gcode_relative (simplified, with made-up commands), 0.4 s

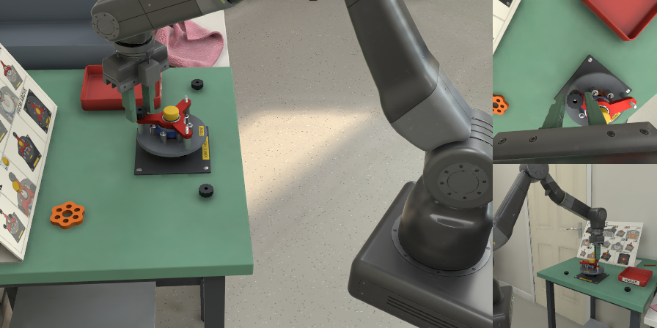R 618 96 938, 0 -1 -100, -19 -98 1, 31. Base. Camera -81 912 1705, 38 -66 -64, -85 -52 3

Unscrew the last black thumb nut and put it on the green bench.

G91 G1 X0.0 Y0.0 Z0.0 A0.1 B-0.2 C-50.8 S30.5
